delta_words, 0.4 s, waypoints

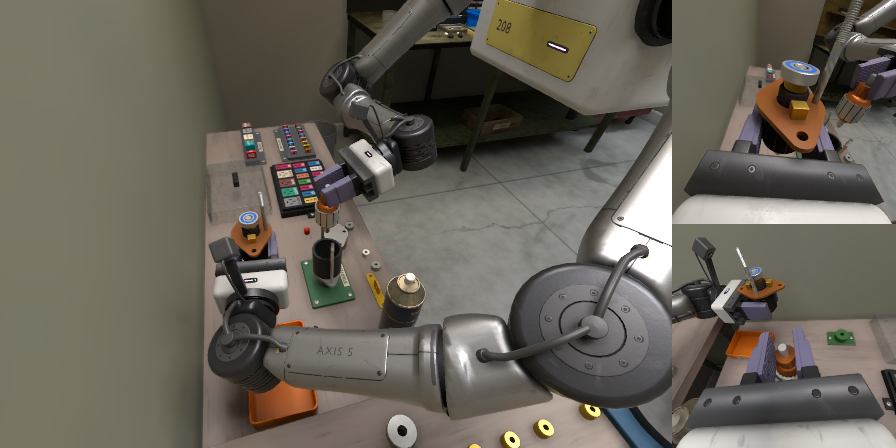R -7 336 436, -86 30 -41, -43 -1 90, 24. L -117 378 345, -15 0 99, 99 0 15, 43. Base. Camera 591, 2 69 73, 100 -3 0

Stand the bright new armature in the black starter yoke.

R down 69 tipaway 0 close 24 L up 1 tipaway 0 close 10
